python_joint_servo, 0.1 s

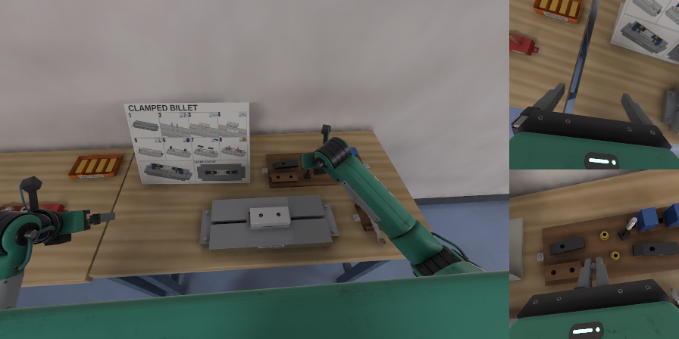R joints 22 32 -30 110 -159 85 35, 609 -243 935, 52 0 -86, 1 -100 1, 8. L joints -19 34 23 137 -143 91 13, 410 430 1003, 51 3 -86, 6 -100 0, 110. Torso joints 761. Base. Head -4 52. Camera 128 -5 1545, 61 -4 -79, -7 -100 0
right.servo_j([0.377, 0.550, -0.530, 1.915, -2.774, 1.477, 0.614])
right.gripper.move(0.008)
left.servo_j([-0.331, 0.587, 0.407, 2.394, -2.490, 1.589, 0.233])
left.gripper.move(0.110)
torso.move(0.761)
base.move(0.000, 0.000, 0.000)
head.move(-0.069, 0.907)

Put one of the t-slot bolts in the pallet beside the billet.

right.servo_j([0.426, 0.551, -0.562, 1.972, -2.758, 1.559, 0.661])
right.gripper.move(0.000)
left.servo_j([-0.329, 0.589, 0.409, 2.396, -2.487, 1.592, 0.234])
torso.move(0.759)
head.move(-0.066, 0.907)
